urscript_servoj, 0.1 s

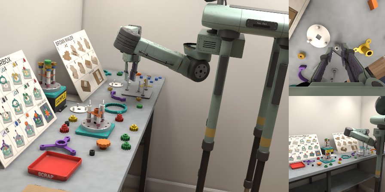R joints -40 108 82 125 71 86 -41, 571 -167 51, 0 0 -100, -70 -71 0, 25. Torso joints 577. Base. Camera 110 1742 600, 18 -93 -31, -97 -22 10
servoj([-0.6899, 1.8885, 1.4363, 2.1805, 1.2389, 1.4951, -0.7190])
rq_move(201)
set_torso([0.577])
set_base([0.000, 0.000, 0.0000])

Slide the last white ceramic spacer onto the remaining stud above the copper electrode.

servoj([-0.6921, 1.8808, 1.4489, 2.1858, 1.2506, 1.4866, -0.7201])
